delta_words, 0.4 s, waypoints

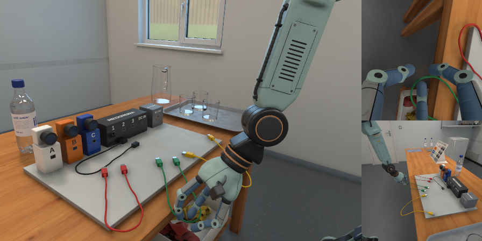R 38 372 410, -52 85 -9, -57 -26 78, 27, tips 0 -22 146, 19 10 146, -19 11 147. Base. Camera 389, 2 34 94, 100 -5 0

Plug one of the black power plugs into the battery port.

R left 2 up 40 away 6i500500500m500500500
